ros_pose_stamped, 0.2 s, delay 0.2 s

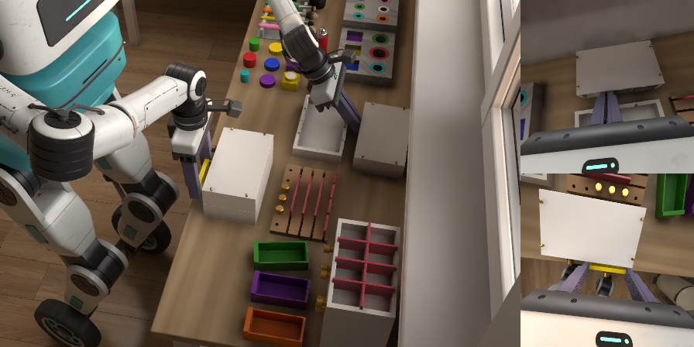R 385 -28 68, 5 1 -100, 25 -97 0, 77. L 613 299 22, 56 13 -82, 22 -98 0, 3. Base. Camera 871 -745 1090, -28 58 -76, 90 44 0
right_pose: {position: {x: 0.3845, y: -0.0283, z: 0.0679}, orientation: {x: -0.992, y: -0.127, z: -0.024, w: 0.002}}
right_gripper: {position: 0.0771}
left_pose: {position: {x: 0.6125, y: 0.2993, z: 0.0223}, orientation: {x: -0.948, y: -0.106, z: -0.298, w: 0.034}}
left_gripper: {position: 0.0034}
base: {forward: 0.0000, left: 0.0000, turn_left: 0.000}

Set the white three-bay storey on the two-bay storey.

right_pose: {position: {x: 0.3847, y: -0.0283, z: 0.0683}, orientation: {x: -0.992, y: -0.127, z: -0.025, w: 0.001}}
right_gripper: {position: 0.0874}
left_pose: {position: {x: 0.6126, y: 0.2994, z: 0.0222}, orientation: {x: -0.948, y: -0.106, z: -0.298, w: 0.034}}
left_gripper: {position: 0.0000}
base: {forward: -0.0002, left: 0.0000, turn_left: 0.000}
